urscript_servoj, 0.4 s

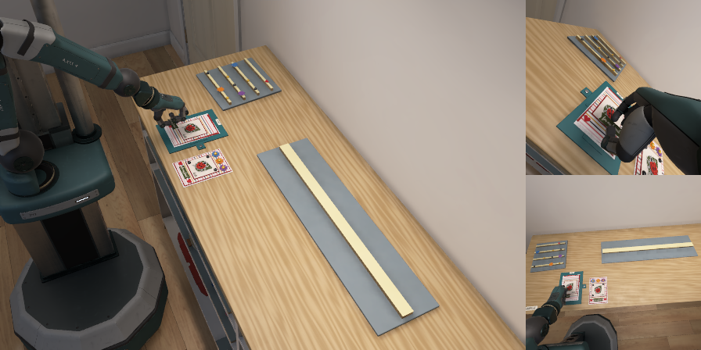R joints -92 -1 136 8 0, 29 419 42, 0 0 -100, -4 100 0, 4, tips 18 33 106, 19 59 108, 6 43 69. Torso joints 470. Base. Camera 1194 165 1063, -62 29 -73, 43 90 0
servoj([-1.6087, -0.0243, 2.3785, 0.1426, -0.0078])
rq_move(245)
set_thumb([0.018, 0.033, 0.106])
set_index([0.019, 0.059, 0.108])
set_middle([0.006, 0.043, 0.069])
set_torso([0.470])
set_base([0.000, 0.000, 0.0000])

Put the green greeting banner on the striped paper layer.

servoj([-1.6032, 0.0464, 2.4127, 0.0382, -0.0052])
rq_move(252)
set_thumb([0.018, 0.034, 0.106])
set_index([0.019, 0.057, 0.107])
